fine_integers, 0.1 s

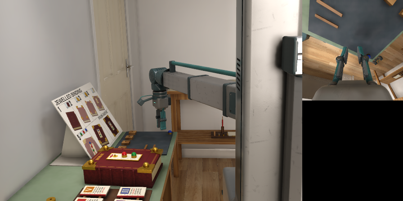R 770 439 81, 0 0 -100, 87 48 0, 27. Camera -597 282 510, 97 14 -22, 13 -99 -5
77029,43898,8080,-15926,-27041,37,2700

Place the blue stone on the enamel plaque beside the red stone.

83172,42051,7134,-15950,-27073,14,2700
